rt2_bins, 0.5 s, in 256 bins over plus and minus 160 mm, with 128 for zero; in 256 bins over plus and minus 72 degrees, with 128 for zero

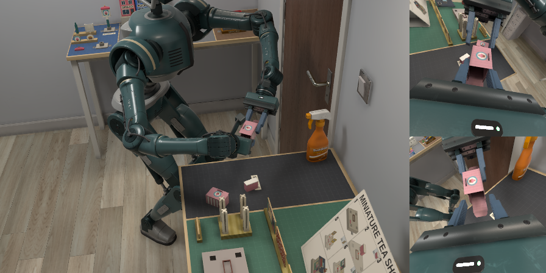R 506 -286 163, -4 86 -51, 100 3 -3, 51. L 503 -213 163, 1 -87 -50, -100 -2 1, 36. Base. Camera 1005 -1358 1060, -41 69 -59, 88 47 -6

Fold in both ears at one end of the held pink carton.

0 128 132 123 131 129 128 235 128 128 128 128 128 128 178 128 128 128
